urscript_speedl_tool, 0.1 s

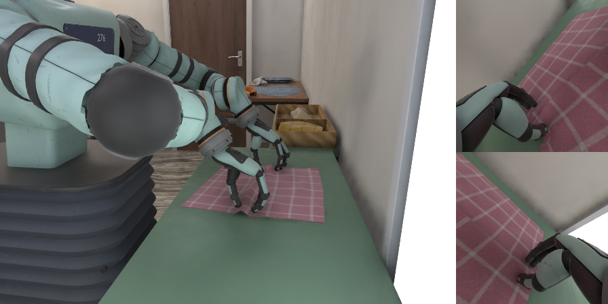R 32 284 598, 2 100 -1, 93 -3 -37, 22, tips 13 22 104, 18 56 106, 3 56 105. L 94 284 815, 0 100 0, -96 0 28, 36, tips 13 -19 104, 17 -64 105, 4 -71 105. Base. Camera 297, 0 29 96, 100 1 0

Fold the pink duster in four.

speedl(in_tool([0.000, 0.000, 0.000, 0.00, 0.00, 0.00]), a=5) # right
rq_move(193) # right
set_thumb([0.000, 0.000, 0.000]) # right
set_index([0.000, 0.000, 0.000]) # right
set_middle([0.000, 0.000, 0.000]) # right
speedl(in_tool([-0.002, -0.001, 0.005, 0.00, 0.00, 0.00]), a=5) # left
rq_move(144) # left
set_thumb([0.000, 0.000, 0.000]) # left
set_index([0.000, 0.000, 0.000]) # left
set_middle([0.000, 0.014, -0.001]) # left
set_base([0.000, 0.000, 0.00])
